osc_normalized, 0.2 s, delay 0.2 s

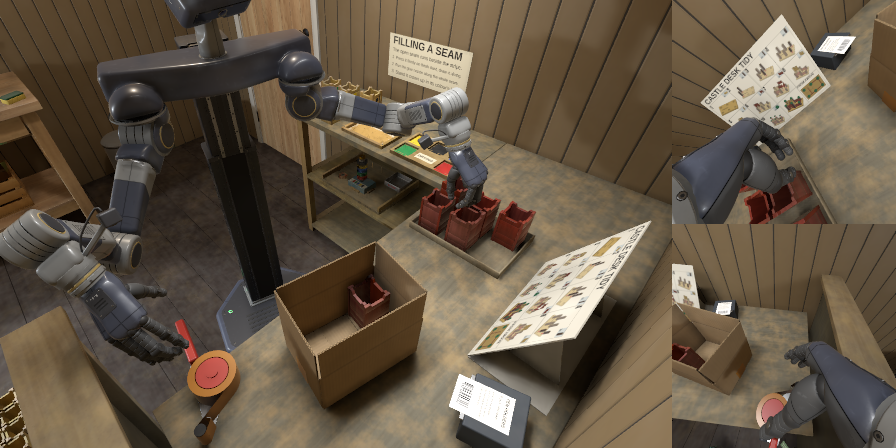R 572 -260 303, -17 49 -86, 99 9 -14, 96, tips 15 -12 123, 21 106 124, 4 107 125, -13 107 122, -29 105 102. L 500 446 247, -16 -2 -99, -96 -24 16, 16, tips 15 -31 125, 24 -62 126, 6 -63 126, -10 -40 66, -22 -39 59. Base. Camera 1048 -147 862, -67 31 -67, 44 90 -3

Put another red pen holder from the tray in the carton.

[-0.001, 0.002, 0.001, 0.000, 0.000, 0.000, -1.00, 0.000, 0.000, 0.000, 0.000, 0.000, 0.000, 0.000, 0.000, 0.000, 0.000, 0.000, 0.000, 0.000, 0.000, 0.000, -0.086, 0.241, -0.050, -0.018, -0.001, 0.036, 0.66, 0.000, 0.000, 0.000, 0.000, 0.000, 0.000, 0.000, 0.000, 0.000, 0.000, 0.000, 0.000, 0.000, 0.000, 0.000, 0.000, 0.000, 0.000]
